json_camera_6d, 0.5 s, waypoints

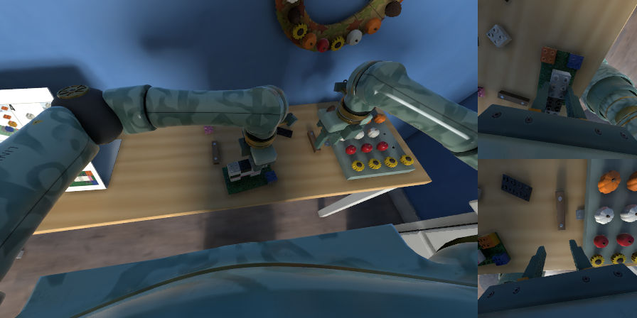R 268 -52 525, 0 47 88, 96 -24 13, 46. L 46 8 494, 1 47 88, 28 85 -45, 31. Base. Camera 530, 0 -47 -88
{"right": {"position": [0.268, -0.052, 0.525], "rotation": [-0.278, -0.848, 0.451, 0.961, -0.245, 0.132], "gripper": 0.046}, "left": {"position": [0.046, 0.008, 0.494], "rotation": [0.961, -0.248, 0.122, 0.276, 0.847, -0.454], "gripper": 0.031}, "base": [0.000, 0.000, 0.000]}

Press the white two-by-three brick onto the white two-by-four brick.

{"right": {"position": [0.268, -0.052, 0.525], "rotation": [-0.278, -0.848, 0.452, 0.961, -0.244, 0.132], "gripper": 0.047}, "left": {"position": [0.045, 0.009, 0.497], "rotation": [0.961, -0.247, 0.124, 0.276, 0.846, -0.455], "gripper": 0.021}, "base": [0.000, 0.000, 0.000]}
